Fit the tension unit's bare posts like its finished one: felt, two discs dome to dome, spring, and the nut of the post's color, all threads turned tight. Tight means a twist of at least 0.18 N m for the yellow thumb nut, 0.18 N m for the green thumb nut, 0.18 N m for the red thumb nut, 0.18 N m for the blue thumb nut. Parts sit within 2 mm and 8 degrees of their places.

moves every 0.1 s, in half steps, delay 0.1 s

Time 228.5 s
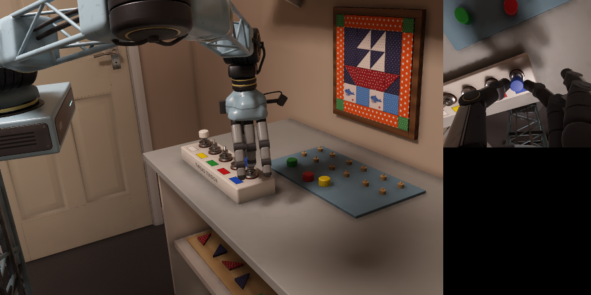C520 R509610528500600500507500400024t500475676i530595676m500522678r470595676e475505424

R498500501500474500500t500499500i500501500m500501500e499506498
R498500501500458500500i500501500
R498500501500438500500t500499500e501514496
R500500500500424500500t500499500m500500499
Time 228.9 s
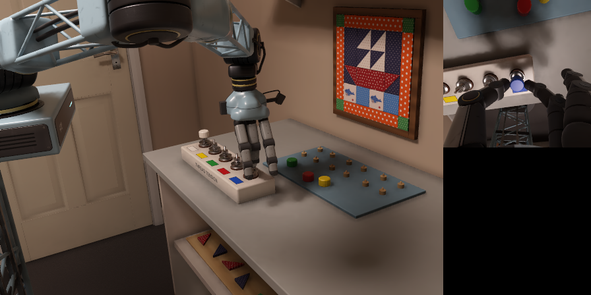C520 R509610528500600500535500406028t500473676i530596676m500524679r470595676e475506423

R500500500500418500500t500497500m500502500e501514496
R500498500500418500500t500496500m500504500
R500500500500418500500m500504500e499510496
R500500500500418500500t500499500i500503498r500504498e502514499
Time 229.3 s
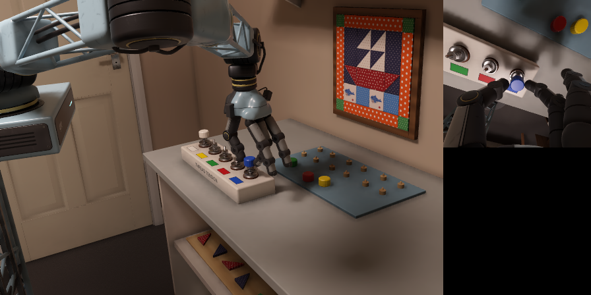C520 R509610528500600500582500443034t500470676i530596676m500527679r470595676e475508423

R498500501500418500500i500515491r500516491
R500500500500418500500i500521487r500517491e502510499
R498500501500418500500i500519488r500516490
R500500500500418500500i500514490r500515489e499508496
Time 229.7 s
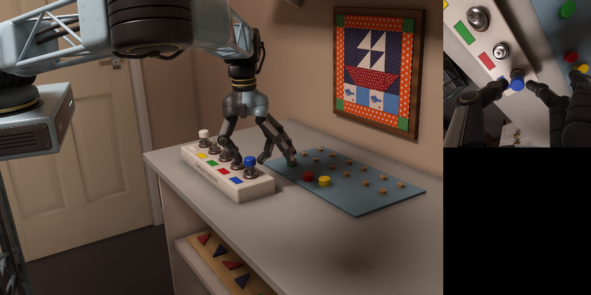C520 R509610528500600500600500500035t500470676i530614666m500528678r470611668e475510422

R500500500500418500500i500510492r500511491e499508496
R498500501500418500500i500507494r500510492e502514499
R500500500500418500500
R500500500500418500500e499504498
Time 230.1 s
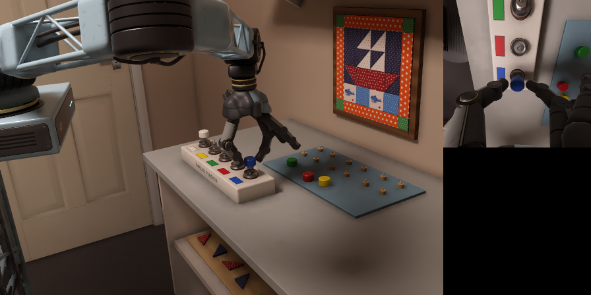C520 R509610528500600500582500557035t500470676i530623658m500528678r470624658e475511422

R500500500500418500500i500501499e499510498
R500500500500418500500e499508496
R500500500499418498500e499504498
R498500501499418498500e500504500
